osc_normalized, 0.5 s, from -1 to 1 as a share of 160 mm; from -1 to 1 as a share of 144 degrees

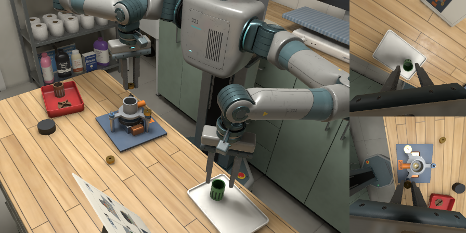R 495 -53 135, 0 0 -100, 90 -44 0, 25. L 602 393 76, -1 0 -100, 46 -89 0, 52. Camera 1188 658 777, -63 -47 -62, -63 78 5

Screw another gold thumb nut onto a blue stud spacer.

[0.002, 0.001, -0.112, 0.000, 0.000, 0.000, 1.00, 0.000, 0.000, 0.000, 0.000, 0.000, 0.000, 0.19]
